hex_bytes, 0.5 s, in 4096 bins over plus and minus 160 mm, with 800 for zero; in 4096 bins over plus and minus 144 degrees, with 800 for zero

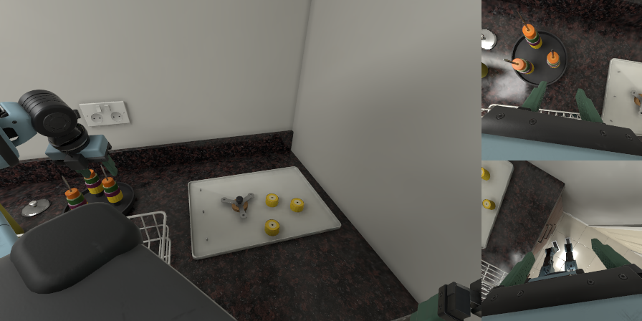R 235 265 54, 12 98 17, 82 0 -57, 110. L -380 350 463, -6 93 35, 99 1 16, 57. Base. Head 35 34. Camera 554, 0 56 83, 100 0 0

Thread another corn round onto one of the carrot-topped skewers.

80080080080080080000063DDA08C07F37FF8207A6800800800800800
